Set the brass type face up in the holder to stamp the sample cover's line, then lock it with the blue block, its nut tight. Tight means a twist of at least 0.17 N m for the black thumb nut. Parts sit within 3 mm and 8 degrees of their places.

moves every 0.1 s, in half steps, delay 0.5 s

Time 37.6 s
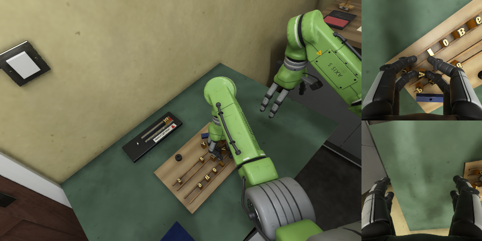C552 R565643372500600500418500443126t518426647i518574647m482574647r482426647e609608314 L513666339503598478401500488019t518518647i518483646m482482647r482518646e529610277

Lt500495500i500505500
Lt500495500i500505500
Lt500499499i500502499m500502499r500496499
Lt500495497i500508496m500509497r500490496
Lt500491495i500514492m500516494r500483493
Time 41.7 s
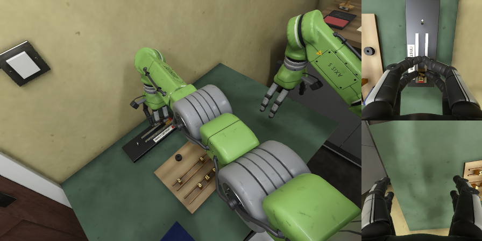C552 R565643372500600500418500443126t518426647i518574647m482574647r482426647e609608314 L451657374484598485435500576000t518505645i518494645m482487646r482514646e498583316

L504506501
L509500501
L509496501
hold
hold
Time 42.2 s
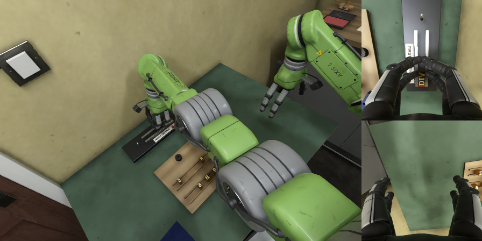C552 R565643372500600500418500443126t518426647i518574647m482574647r482426647e609608314 L451663374483598486436500577000t518505645i518494645m482487646r482514646e498586316

hold
Lt500491495i500514493m500516493r500483493
Lt500501499i500503498m500507497r500492497
Lt500512501i500490501m500497500r500503500
Lt500514501i500485501m500493500r500507500
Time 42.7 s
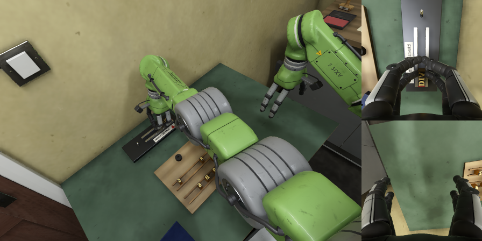C552 R565643372500600500418500443126t518426647i518574647m482574647r482426647e609608314 L452665375483597486436500577000t518505645i518494645m482486646r482514646e499585317

L503498497m500493500r500507500
Li500492501m500495501
Lt500502500m500498500r500502500
hold
L502492495m500501500r500499500
L502484495
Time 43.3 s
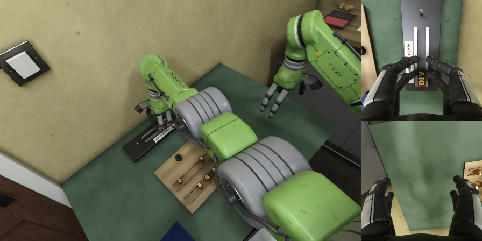C552 R565643372500600500418500443126t518426647i518574647m482574647r482426647e609608314 L452665375483598486437500577017t518518646i518484646m482482646r482518646e499585317

L506472493502496499500
L513460484502488499500e507512485
Re499502503 L529460470505472496500e514530469
L550474450508452493500
L570492430509432490500
L589500416510416492500
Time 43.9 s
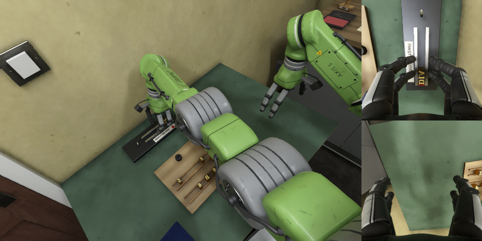C552 R565643372500600500418500443126t518426647i518574647m482574647r482426647e609608314 L452663375483598486436500577025t518521646i518480647m482479646r482521646e499585317

L600500412506406493500
L607502414501400496500
L606502418492398495500
L605504421479398490500
L598504430469402486500
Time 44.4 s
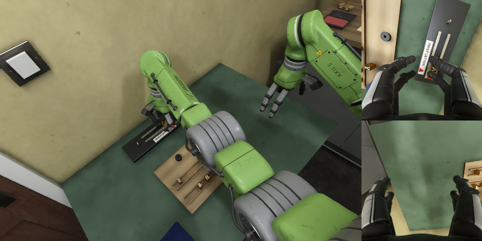C552 R565644372500600500418500443126t518426647i518574647m482574647r482426647e609608314 L462656366491599488415498552025t518521646i518479647m482480646r482521646e505596305

L583510442462414478500
L562512454463432473500
L539514467472454476500
L523510481484474485500
L509508490
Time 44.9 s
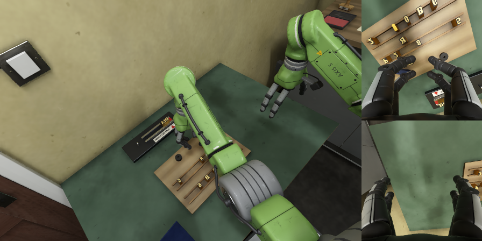C552 R565643372500600500418500443126t518426647i518574647m482574647r482426647e609608315 L487656347503599488403500476025t518521646i518479647m482480646r482520646e519609285

L503504497
L501502497
hold
hold
L501506497499498498500t500499500i500502500m500501500
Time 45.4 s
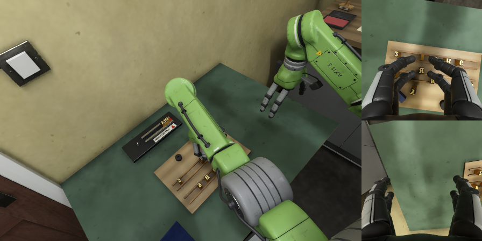C552 R565644372500600500418500443126t518426647i518574647m482574647r482426647e609608315 L505659334533590472435500424025t518521646i518479647m482480646r482520646e519599283

Re498502501 L499512498t500495499i500507498m500506499r500494499e497504503
L499518498t500498500i500501500m500501500r500499500e497508503
L499518498500498500500t500497499i500504499m500504499r500496499e499510503
L501518497t500501501i500498501m500498501r500501501e498510501
L502516499e498506501
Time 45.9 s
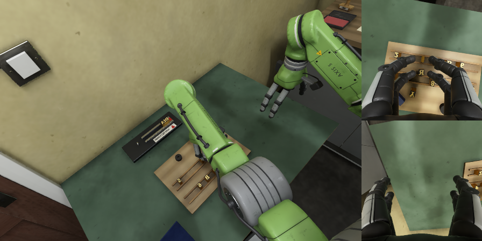C552 R565643372500600500418500443126t518426647i518574647m482574647r482426647e609608314 L505659334534589471436500423025t518521646i518479647m482480646r482520646e518600283

L502512499r500502501e499504503
Lm500499500e500500500
L501500497i500499500
hold
hold
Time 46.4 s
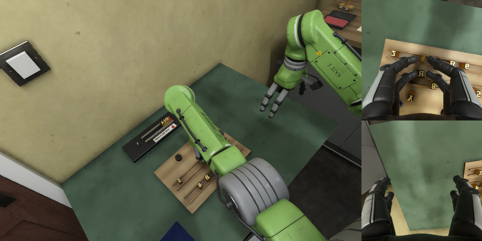C552 R565643372500600500418500443126t518426647i518574647m482574647r482426647e609608315 L505664334536589471437500422018t518517646i518483646m482483646r482517646e518602283

hold
Lt500494500i500505500m500505500r500495500
hold
Lt500494500i500505500m500505500r500495500
Lt500494500i500505500m500505500r500495500
Lt500494500i500505500m500501500r500499500
Lt500494500i500505500
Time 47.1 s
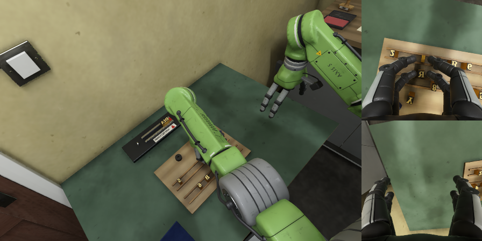C552 R565643372500600500418500443126t518426647i518574647m482574647r482426647e609608315 L505665334536589472437500422021t518518647i518481647m482481647r482519647e518602283

Lt500495499i500505499m500500499
Li500505500
Li500502499m500504499r500496499
Lt500494497i500508496m500510496r500490496
Lt500489495i500515493m500517494r500483493
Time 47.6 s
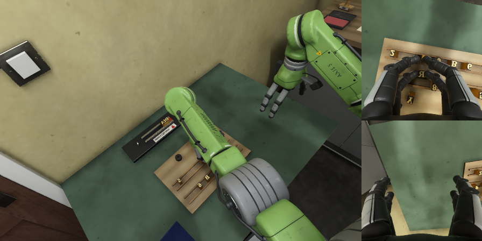C552 R565643372500600500418500443126t518426647i518574647m482574647r482426647e609608315 L505665334536589472437500422002t518508647i518489647m482485647r482515647e518602283

Lt500486493i500519490m500521491r500479490
L499494498t500487493
L499484498m500520491
L500466500501502502500
L498448501503508503500
L489444504507524506500e502466506
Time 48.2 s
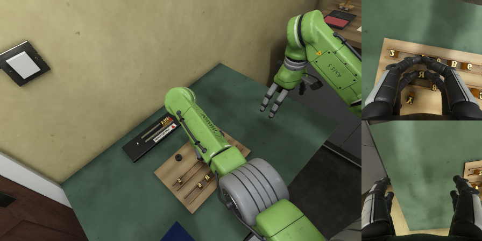C552 R565643372500600500418500443126t518426647i518574647m482574647r482426647e609608315 L505665334536589472437500422000t518504646i518492646m482486646r482513647e518602283

L476454509512544509500e504476511
L461472516517566513500e507492512
L446488522522586513500e507502506
L438500527525598510500e503506503
L431500532524604506500
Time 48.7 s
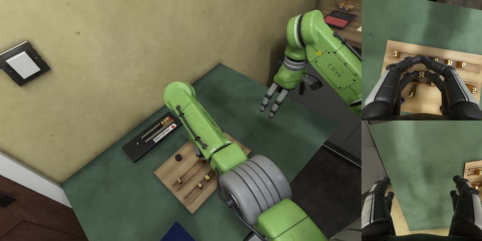C552 R565643372500600500418500443126t518426647i518574647m482574647r482426647e609608315 L505659334534590472436500424000t518503646i518493646m482487646r482513646e518597283

L429500532522604503500
L428500535517604500500
L427500539512604498500
L427498544508606497500
L430500547503606501500
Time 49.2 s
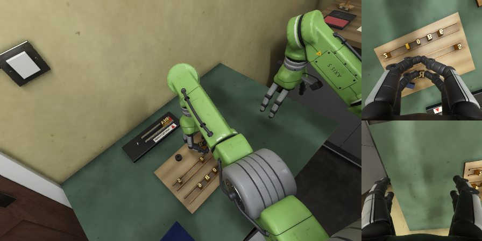C552 R565644372500600500418500443126t518426647i518574647m482574647r482426647e609608315 L493653339508596474403502477000t518503646i518493646m482487646r482513646e519595285

L432498548500604506500
L438496551500604511500
L441496549501606515500
L445498548503606520500
L446498545506604523500
